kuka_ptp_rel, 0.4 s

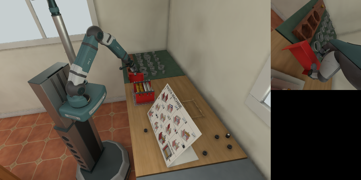R joints -72 36 108 -1 -39, 248 551 132, 39 -1 -92, -21 97 -10, 10, tips 18 29 106, 18 64 109, 7 44 64. Torso joints 730. Base. Camera 670 -530 865, -30 72 -62, 94 33 -8

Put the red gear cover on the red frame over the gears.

PTP_REL {A1 0.07, A2 0.06, A3 -0.16, A4 0.12, A5 -0.03}
GRIP(0.0)
SET_base({forward 47.4, left 0.6, turn_left 1.50})
